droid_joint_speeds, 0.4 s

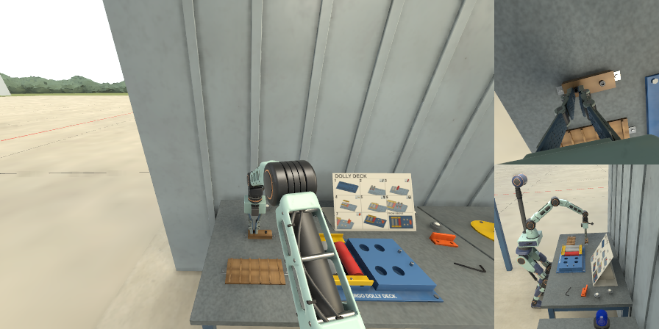R joints -10 48 0 76 1 56 10, 621 101 40, 0 1 -100, -1 -100 -1, 10. Torso joints 301. Base. Camera 12 135 664, 91 0 -41, 0 -100 0

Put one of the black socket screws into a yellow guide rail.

[0.00, -0.05, 0.00, -0.02, 0.00, 0.06, 0.00, 1.00, 0.000, 0.000, 0.000, 0.000]
